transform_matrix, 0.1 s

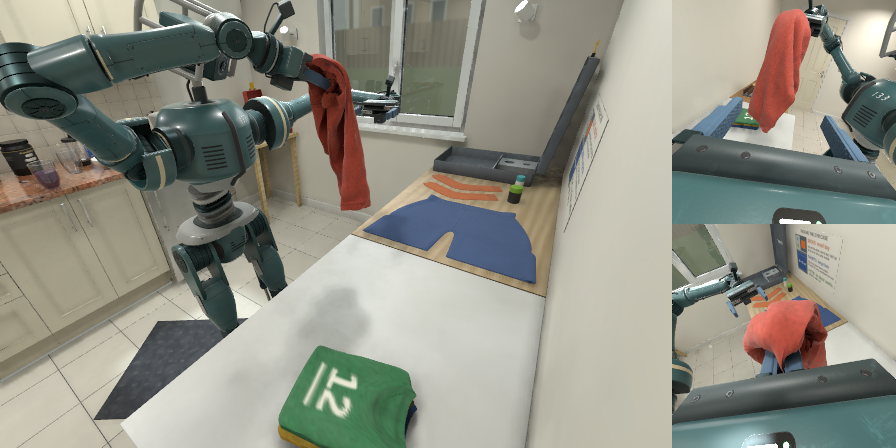R 442 41 1405, 27 86 -42, 95 -30 0, 5. L 405 324 1293, 14 -99 -4, -99 -14 0, 110. Base. Camera 886 -539 1460, -51 70 -49, 82 57 -3
right matrix: 0.124 0.954 0.274 0.442 0.405 -0.301 0.864 0.041 0.906 0.003 -0.423 1.405; gripper: 0.005
left matrix: 0.001 -0.991 0.136 0.405 -0.037 -0.136 -0.990 0.324 0.999 -0.004 -0.036 1.293; gripper: 0.110
base: 0.000 0.000 0.000

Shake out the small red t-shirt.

right matrix: 0.169 0.914 0.370 0.441 0.388 -0.407 0.827 0.040 0.906 0.003 -0.423 1.402; gripper: 0.002
left matrix: 0.000 -0.991 0.136 0.405 -0.037 -0.136 -0.990 0.324 0.999 -0.005 -0.036 1.293
